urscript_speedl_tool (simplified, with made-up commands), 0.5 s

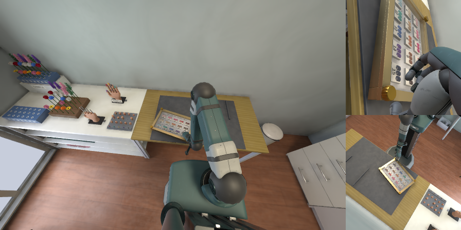R 127 896 375, 28 94 19, -56 0 83, 27, tips 17 18 108, 16 77 109, 6 43 75. Base. Camera 967, 0 83 56, 100 0 0

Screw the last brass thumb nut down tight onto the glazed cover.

speedl(in_tool([0.001, 0.000, 0.004, 0.00, 0.00, 0.00]), a=5)
rq_move(226)
set_thumb([0.000, 0.012, -0.003])
set_index([0.002, -0.015, -0.006])
set_middle([0.000, 0.000, 0.000])
set_base([0.000, 0.000, 0.000])
